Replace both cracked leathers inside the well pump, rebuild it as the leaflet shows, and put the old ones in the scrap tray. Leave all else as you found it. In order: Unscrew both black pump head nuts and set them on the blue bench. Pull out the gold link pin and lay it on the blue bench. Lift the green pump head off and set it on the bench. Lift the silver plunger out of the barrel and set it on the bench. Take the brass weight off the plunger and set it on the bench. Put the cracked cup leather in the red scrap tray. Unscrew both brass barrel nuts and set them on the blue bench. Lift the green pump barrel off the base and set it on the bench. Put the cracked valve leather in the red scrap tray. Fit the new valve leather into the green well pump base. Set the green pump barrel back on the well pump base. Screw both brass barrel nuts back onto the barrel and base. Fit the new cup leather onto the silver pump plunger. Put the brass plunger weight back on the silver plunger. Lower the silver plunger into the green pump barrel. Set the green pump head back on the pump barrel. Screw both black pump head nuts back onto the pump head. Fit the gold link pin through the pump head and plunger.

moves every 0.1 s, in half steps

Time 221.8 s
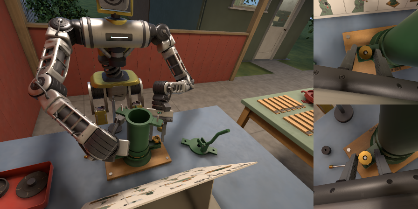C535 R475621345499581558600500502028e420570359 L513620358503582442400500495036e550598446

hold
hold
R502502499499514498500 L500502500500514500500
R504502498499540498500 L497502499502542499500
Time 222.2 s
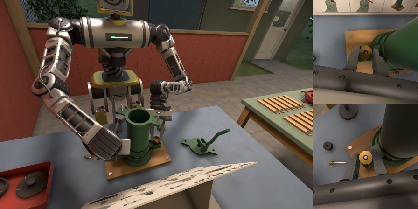C535 R475621345498582557600500503027e420570359 L513620358504582442400500493027e549598446

R504502500500568500500e420526501 L497502499502570499500
R504502500500590500500 L496502500502590499500
R506502499500600500500 L496502502500598500500
R505502497500602500500 L495502503500600500500e540444477
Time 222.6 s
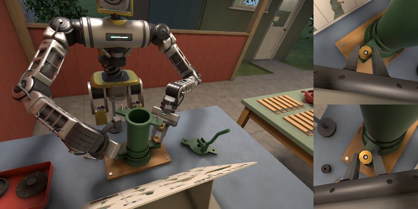C535 R476621345531582548584500446027e400577361 L512620358470582451414500552027e561589448

R504502498500600500500 L496502502500598500500e532438457
R503504496502600499500 L496502502499600498500
R504504498502602499500e432536548 L497504504499602498500
R504504498502604499500e467566568 L499504503499604498500
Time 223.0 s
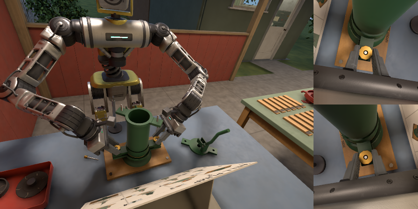C535 R476621344555582514524500403027e382583369 L512620359445582484472500596027e563579436

R501504497500606500500e494578572 L499504503499606498500
R501504497500606500500 L500504504499606498500
R499504498502604499500e534556550 L502504504499606498500
R499502498502592499500 L502502504499594498500
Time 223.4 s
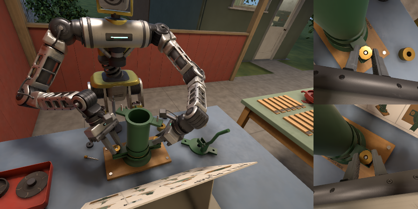C535 R476621343549582471449500414027e384597382 L512620360449581528548500588027e550572416

R499502498502570499500 L503502501499570498500
R500502500500542500500 L503502501499542498500
R501502502500518500500 L500502500499518498500
R501502502 L500502500499506498500
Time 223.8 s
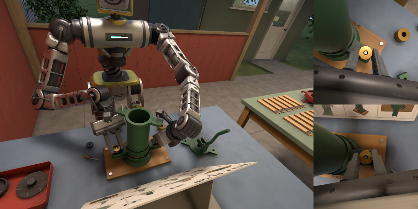C535 R476621343536582455422500437027e392602386 L512620360462581544575500566027e541568407

hold
hold
R501502502502500499511 L500502500499500498511
hold
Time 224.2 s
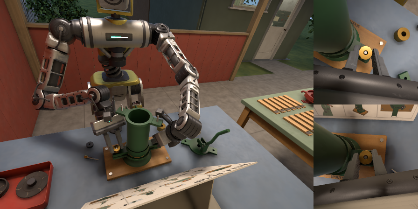C535 R476621343536582455422500437032e392602386 L512620360462582544576500565038e540568407

hold
hold
R500502500498478501500 L499500498500478500500
R501502502498434501500 L498502496500434500500
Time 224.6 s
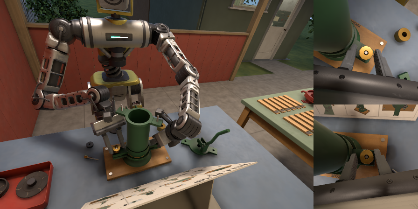C535 R476621343538582458426500433038e390602385 L512620360460582541572500570038e542568408

R501500502500400500500 L499502498500402500500e587542586
R502498504502390499500 L501500497500390500500
R502498504502390499500 L500498496498390501500
R500498504501390497500e504434437 L500498496498392501500
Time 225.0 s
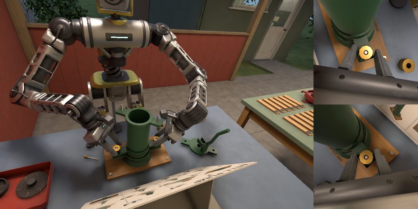C535 R476621344556582496492500400038e381591376 L512621359444583502504500600038e559577428

R499498503499392498500e528438436 L500498496501392502500
R496498502499394498500 L498500496501394502500e518536579
R498500505500394500500 L498500496499396503500e481568568
R498500505500396500500 L503500496499396503500e459574552
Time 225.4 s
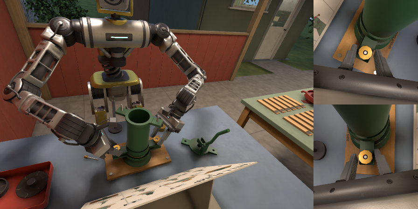C535 R476621344543582537565500424038e392581364 L512621358458582461433501574038e562586445

R497500504500396500500 L505500497501396502500
R496500502500398500500 L505500497500398500500
R496500500499402498500 L505500497500400500500
R496500500499422498462 L504500498500420500462
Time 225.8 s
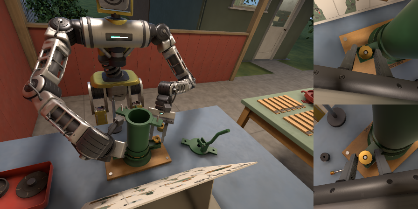C535 R475621345507581558599500489038e416572359 L513621358495582443400500509038e551597448

R497500499498460501500 L502500499500458500500
R502500499498488501500 L500500500
L500500500500498500500
R502500499498514501500 L498500501500514500500
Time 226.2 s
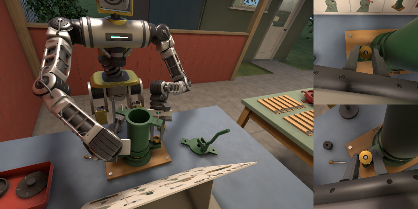C535 R475621345496582558600500508028e422570359 L513620358506582443401500489028e547600446

R502502499498542501500 L497500499502542499500
R504502500500572500500 L496502500502570499500
R504502500500594500500e393540510 L496502500500592500500
R506502499500604500500 L496502502500602500500e550452497
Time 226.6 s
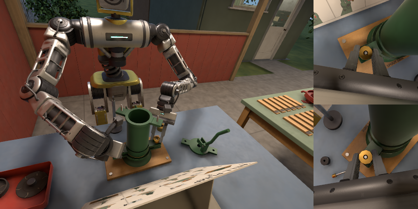C535 R475621345522582553592500462027e406576360 L512620358479582447407500536027e557593449

R505502497502606499500 L495502503500604500500e541446475
R504502498501604497500 L496502505500604500500e535434453
R503502496499604498500 L497502504500602500500
R504502498500602500500e441546555 L500502504500602500500
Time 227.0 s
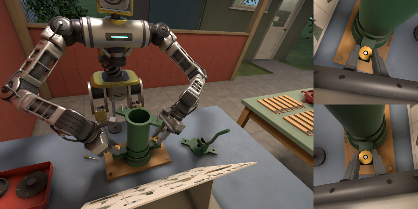C535 R476621344552582522539500408027e385582367 L512620358448582476458500591027e563581440

R504502498502604499500e477578574 L500502504499604498500
R501502497501606497500e501580576 L502502504499606498500
R501502497501606497500 L502502504499606498500
R499502498500604500500 L502502504499606498500
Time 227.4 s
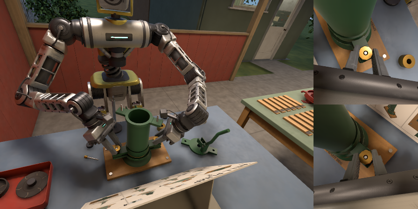C535 R476621343553582479463500407027e383596381 L512620359445581519534500594027e553575420

R499502498500590500500 L504502503499590498500
R499502498499564498511 L503502501499564498511
R500502500499536498500 L502502499499536498500
R501502502500514500500 L502500499499514498500
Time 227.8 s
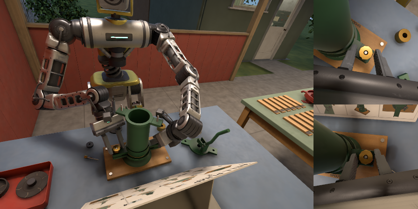C535 R476621343537582456423500436038e392603387 L512621360461581543574500567038e541568407

R500500500 L500500500499504498500
hold
R500500500500470500500 L497502499500470500500
R502502504500426500500 L497502499500424500500e569532561
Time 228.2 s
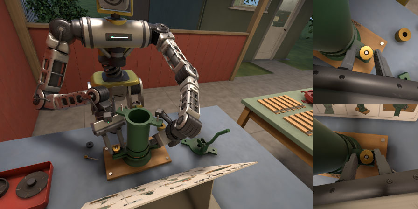C535 R476621343539582458428500431038e390602386 L512621359459582540570500571038e542569409

R502502504500398500500e441450458 L501502497500396500500
R502498504502390499500 L500500496500390500500
R500498504502390499500 L498500496501390502500
R500498504501390497500e507434434 L500498496501392502500
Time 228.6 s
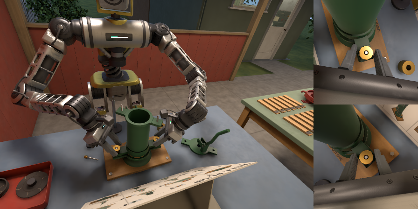C535 R476621344557582498496500400038e382592376 L512621359443582500500500600038e559578429

R499498503499390498500e533436432 L501500497501392502500
R498498501499392498500 L498500496498392501500e510544580
R498500505500392500500 L499500498498394501500e469576567
R497500504500394500500 L503498496501394502500e452576547
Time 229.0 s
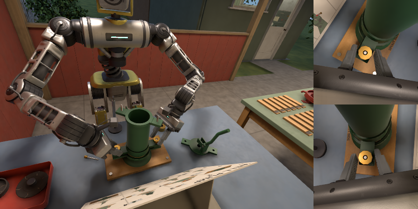C535 R476621344541582540569500427038e394581364 L512621358460582459429501571038e561588446

R496500502500394500500 L505500497501394502500
R496500502500398500500 L505500497500398500500
R496500502499404498462 L505500497500402500462
R496500500497432499500 L504500498500430500500
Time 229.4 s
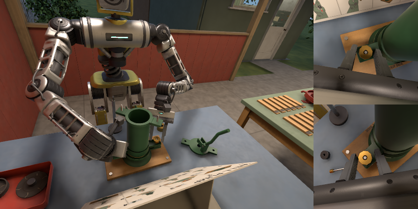C535 R475621345504582558600500494033e418572359 L513621358498582443400500503030e549599448

R497500499498470501500 L500500500500468500500
R501500497
L500500500500502500500
R502500499500522500500 L497500499500522500500
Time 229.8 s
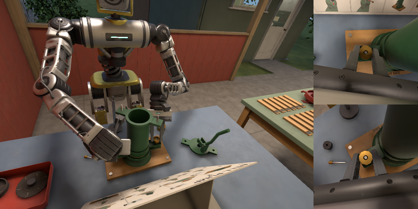C535 R475621345496582558600500508027e422570359 L513621358506582443401500489027e545601447

R504500498500552500500 L497500499500550500500
R505500497498580501500 L496502500500578500500
R505502497498598501500e388542514 L496502500500598500500
R505502497500606500500 L496502502500604500500
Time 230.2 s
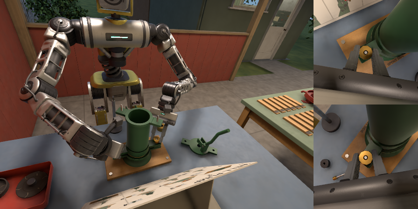C535 R476621345525582552590500457027e405577361 L512621358476582448409500541027e557594449

R504502495500606500500 L495502503500604500500e543440465
R502502495500606500500 L496502502501604497500e530436444
R502502495500606500500e416532547 L497502504501606497500
R503502496500606500500e450558566 L499502503499608498500
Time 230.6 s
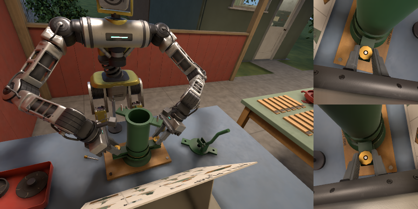C535 R476621344554582519533500406027e384584369 L512621359446582479464500593027e562582439

R501502497500610500500e486580583 L500502504499610498500
R498502496500612500500e510576576 L500502504499610498500
R498502496500608500500 L502502504499608498500
R496502497500600500500 L502502504499600498500
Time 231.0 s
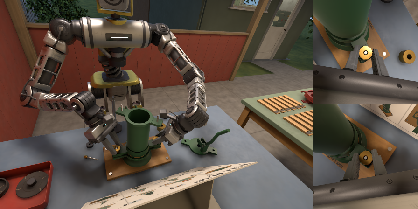C535 R476621343551582474454500411027e385599383 L512621359448581525542500591027e551574417

R497500499499578498500 L503502501499578498500
R498500501499550498500 L503502501499552498500
R499500503500524500500 L500500500499526498500
L500500500
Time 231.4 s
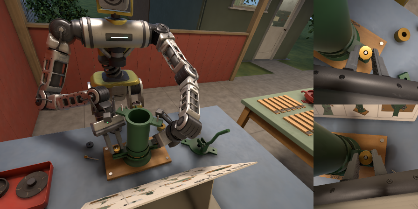C535 R476621342536582455422500437027e393604388 L512621360462581544575500566027e540568407

hold
hold
R499500503500500500511 L500500500497500499511
hold
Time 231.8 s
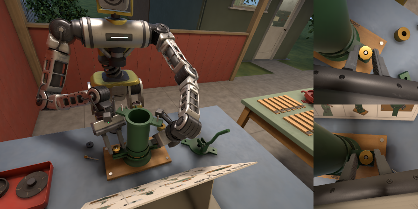C535 R476621343536582455422500438038e393604388 L512621360462582543576500565038e540569407

hold
hold
R500502500500488500500 L500502500500488500500
R503502501501448502500 L499502498500448500500
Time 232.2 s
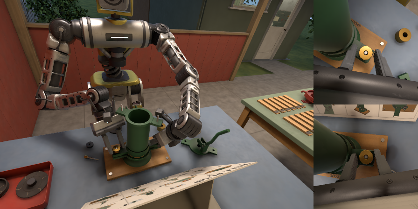C535 R476621343539582458427500432038e392604388 L512621360459582540571500571038e541569408

R502502504501408502500 L498502496500408500500e577540575
R502500504500388500500e446446451 L500500496500390500500
R500500504502386499500 L498498496501386502500
R499500503502386499500 L500500496501386502500
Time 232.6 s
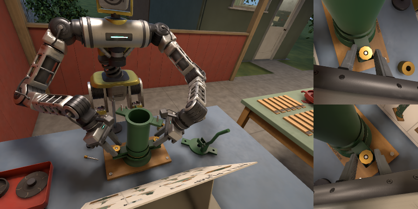C535 R476621344556583499498500400038e383594378 L512621359443582499498500600038e557578427

R499500503501386497500 L502500495501386502500
R500500504501388497500 L500500496501388502500e518540588
R500498504499390498500 L498498496499392503500e476570573
R498498505499390498500 L501500497501392502500e451578554
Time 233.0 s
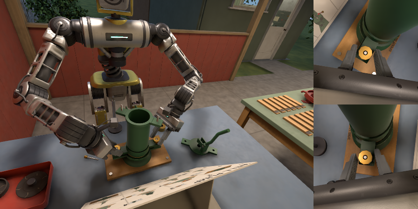C535 R476621344540582541572500430038e394585367 L512621358461582458426500568038e560588446

R497500504500390500500 L505500497500390500500
R496500502498394501500 L505500497500394500500
R496500500498400501500 L504500498500400500500
R495500498500426500462e576452490 L502500499500422500462
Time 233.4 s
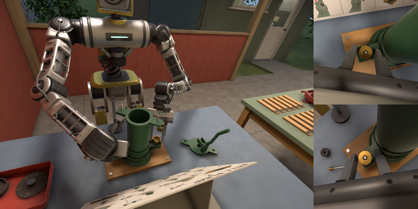C535 R475621345501582558600500498038e418574360 L513621358500582443400500499037e548600449

R497500499500464500500 L502500499500460500500
L500500500
R502500499
R502500499499516498500 L500500500500518500500
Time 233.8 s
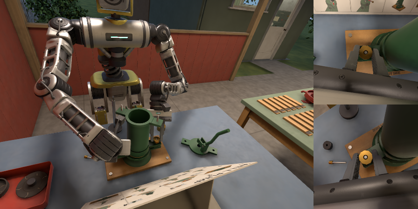C535 R475621345496582558600500506028e422570360 L513621358505582443400500490028e544602447

R502500499497544499500 L497500499500546500500
R504502500498574501500 L496502500500572500500
R504502500500594500500 L496502500502594499500
R506502499502604499500 L496502500502604499500e551452490
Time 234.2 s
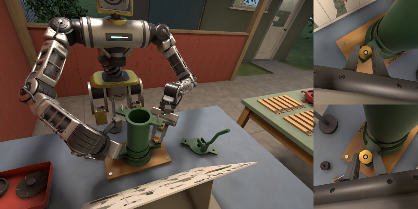C535 R475621344528582549587500451027e407578361 L512621358473582450412500547027e555595449

R506502499502608499500 L495502503500608500500e538450469
R505502497502608499500 L495502503500608500500e535436446
R504502498502608499500 L497502504500606500500
R504502498502608499500e443548560 L497502504500606500500
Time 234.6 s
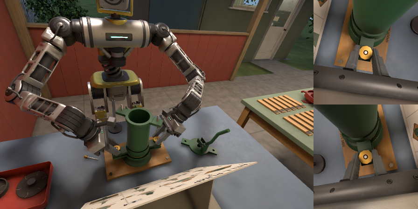C535 R476621344555582514525500403027e385586370 L512621359445582484471500596027e561584439

R503502496500606500500e477564570 L497502504499608498500
R501502497500606500500 L500502504499608498500
R501502497501606497500e522554556 L500502504499606498500
R501502497499602498500 L502502504499602498500
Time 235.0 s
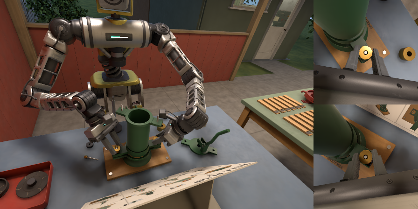C535 R476621343549582471449500414027e384598383 L512621360449582528548500588027e551575418

R499502498499582498500 L502502504499582498500
R499502498500556500511 L501502502499556498511
R500502500500530500500 L500502500499530498500
hold
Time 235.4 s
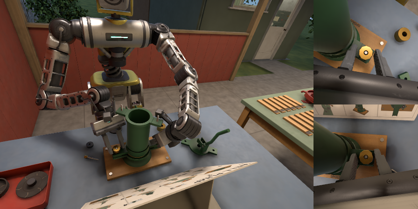C535 R476621343536582455422500438038e393604388 L512621360462582543575500566038e540569408

R500502500 L500500500500502500500
R500500500500494500500 L500500500500494500500
R503502501500456500500 L499500498500458500500
R504502503501414502500 L499502498500414500500e577538573
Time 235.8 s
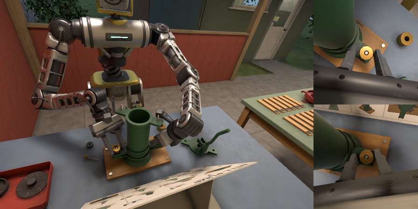C535 R476621343545582464437500422038e390603387 L512621359455582535561500580038e543571410

R501500502501394502500 L501502497500392500500
R498500505500390500500e467448449 L498500496500390500500
R497500504501388497500 L497498495500390500500
R499500503502386499500 L500500496501388502500
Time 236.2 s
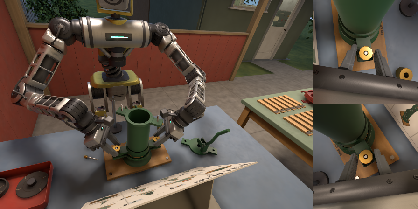C535 R476621344557582507513500401038e383592376 L512621359445583491484500599038e559580431

R502500504500388500500 L501500497499388503500e520546593
R500498504499390498500 L501500497499392503500e478574581
R498498505499390498500 L501498497499392503500e454578559
R497498504500390500500 L503500496500390500500
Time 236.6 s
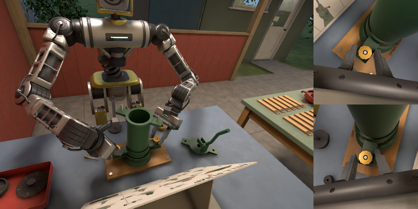C535 R476621345534582547581500441038e398583365 L512621358468582453417500556038e557593448

R496500502500394500500 L504500495500392500500
R496500500500398500500 L505500497500398500500e429548493
R496500500500414500462e591446489 L504500498500414500462
R497500499497452499500 L502500499500450500500
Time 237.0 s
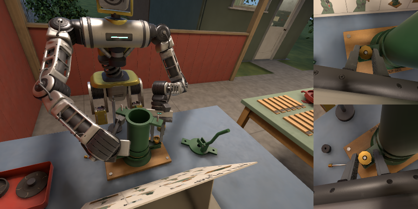C535 R475621345497581558600501505027e421572360 L513621358504582443400500493027e544603448

R496502497 L500500500500482500500
R501502497499498498500
R502502499500510500500 L500500500500510500500
R504502498500536500500 L497500499500536500500
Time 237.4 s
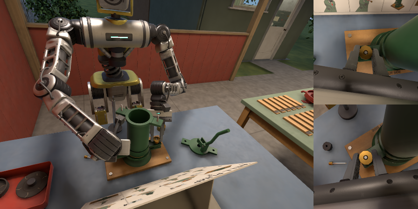C535 R475621345499582558600500502027e422571360 L513621358503582443400500495027e542604448

R504502498499566498500 L497500499500564500500
R505502497498590501500e397540510 L496502500502588499500
R505502497500604500500 L496502502502602499500
R504502495500610500500 L495502503500608500500
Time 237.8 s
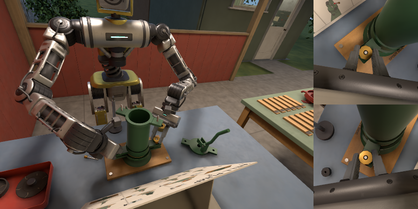C535 R476621345534582546580500440027e402579362 L512621358467582454419500558027e555595449

R504502495500610500500 L495502503500608500500e544434450
R502504495500612500500 L497502504500610500500e527434430
R503502496502614499500e437556566 L497502504500610500500
R503502496501614497500e480584589 L499502503499612498500
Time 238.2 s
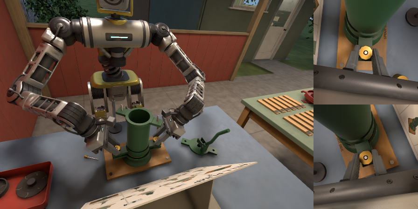C535 R476621344556582506510500401027e384588372 L512621359443582492487500599027e560583436

R500504496501614497500e506582587 L500502504499612498500
R498504496502612499500 L500502504499610498500
R496502497502608499500 L502502504499608498500
R497502499501588497500e551542548 L502502504499588498500
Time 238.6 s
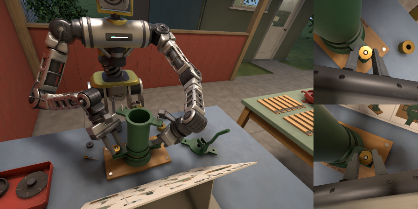C535 R476621343545582464438499421029e388602386 L512621360453581534559500581028e547574414

R498502501501564497500 L501502502499564498500
R498502501502538499500 L501502502499538498500
hold
R499502503
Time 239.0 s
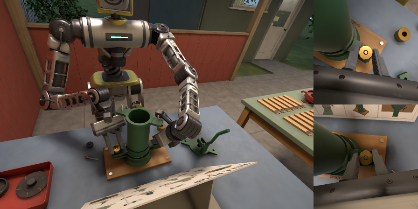C535 R476621342536582455423499436029e395606391 L512621360462582543575500566029e540569408

hold
L500500500500502500510
L500500500500502500509
L500500500500500500500
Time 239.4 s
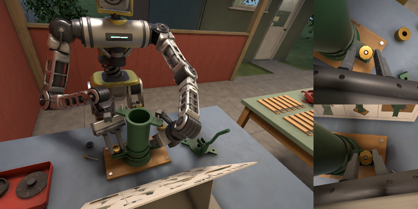C535 R476621342536582455423499436029e395606391 L512621360462582543575500566038e540569407

L498500501500468500500
L497500499500428500500
L501502497500406500500
L500500496500400500500e571544594
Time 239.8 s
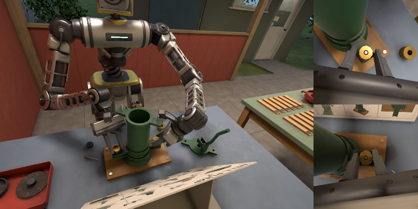C535 R476621342536582455423499436029e395606391 L512621359446582519532500595038e550576418

L498498496498404501500
L499498498499414503462
L499498498501444502500
L499500498501478502500
